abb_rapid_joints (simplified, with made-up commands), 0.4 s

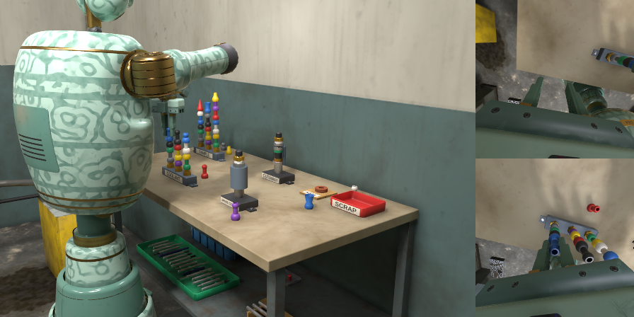R joints 101 -3 -102 90 125 -94 105, 382 81 1008, -1 -2 -100, 25 -97 1, 18. L joints 99 66 -92 129 128 -110 83, 363 276 1051, -1 1 -100, -26 -97 0, 44. Torso joints 369. Base. Camera -742 -1181 1347, 74 62 -25, 64 -77 -1
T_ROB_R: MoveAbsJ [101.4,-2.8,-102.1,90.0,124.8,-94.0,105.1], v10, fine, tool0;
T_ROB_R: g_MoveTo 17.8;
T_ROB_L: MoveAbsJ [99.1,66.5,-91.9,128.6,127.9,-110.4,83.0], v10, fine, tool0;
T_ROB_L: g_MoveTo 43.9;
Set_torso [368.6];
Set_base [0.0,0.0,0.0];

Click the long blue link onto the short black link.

T_ROB_R: MoveAbsJ [101.2,-2.6,-102.4,90.5,124.2,-93.6,105.2], v10, fine, tool0;
T_ROB_R: g_MoveTo 0.5;
T_ROB_L: MoveAbsJ [99.2,66.4,-91.9,128.5,128.1,-110.6,82.9], v10, fine, tool0;
Set_base [0.1,0.0,0.0];
